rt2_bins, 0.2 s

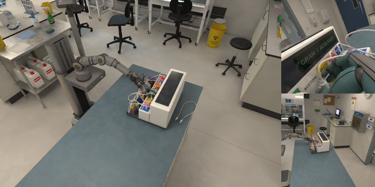R 803 13 1007, 91 25 -32, 26 -96 1, 22, tips 13 22 104, 20 57 105, 5 56 105. Base. Camera 1164 -838 1977, -34 60 -72, 88 48 -1

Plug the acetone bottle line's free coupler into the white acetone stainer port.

0 128 127 128 130 127 130 187 128 128 128 128 128 128 128 128 128 128 128 128
